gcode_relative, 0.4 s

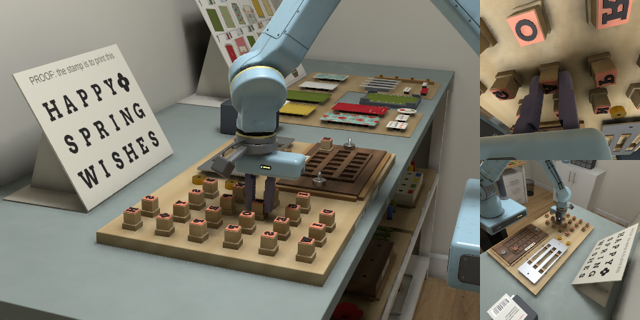R 492 233 867, 0 0 -100, 100 1 0, 19. Camera 135 1246 1287, 34 -89 -31, -93 -36 2

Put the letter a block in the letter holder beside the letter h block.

G91 G1 X0.0 Y0.0 Z0.0 A0.0 B0.0 C0.0 S15.3
